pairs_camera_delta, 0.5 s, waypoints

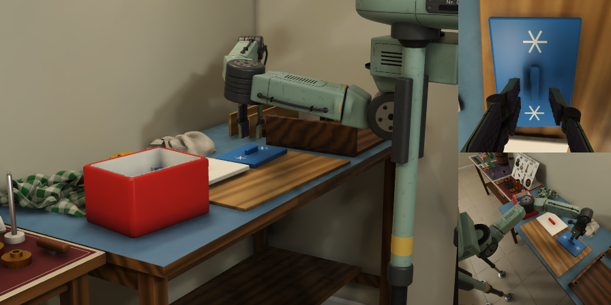R 65 -60 2230, 1 97 25, 85 12 -51, 37. Base. Camera 596, -2 -97 -25

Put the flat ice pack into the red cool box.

position x=+1 y=+41 z=+11 rotation rx=+0.1 ry=+0.5 rz=+0.1 grip=+1 | base forward=+0 left=+0 turn_left=+0.0
